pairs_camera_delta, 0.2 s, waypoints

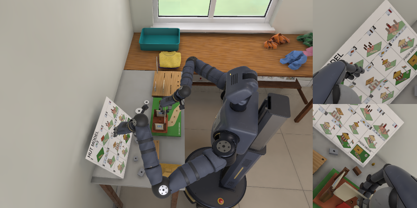R 58 54 1294, -2 62 78, -100 -4 1, 0, tips 15 40 124, 24 55 125, 6 54 126, -10 43 56, -22 42 51. L -159 168 1096, 4 64 77, 94 23 -24, 96, tips 15 12 123, 21 -106 124, 4 -106 125, -13 -107 122, -28 -104 102. Base. Camera 1187, -4 -64 -77

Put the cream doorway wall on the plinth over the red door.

R: position x=+0 y=+3 z=+4 thumb thumb_x=+1 thumb_y=+9 thumb_z=-3 index index_x=-1 index_y=-4 index_z=-2 middle middle_x=-1 middle_y=-5 middle_z=-2 ring ring_x=+0 ring_y=-1 ring_z=+0 little little_x=+1 little_y=+0 little_z=+0 | L: position x=+0 y=+0 z=+0 | base forward=+0 left=+0 turn_left=+0.0
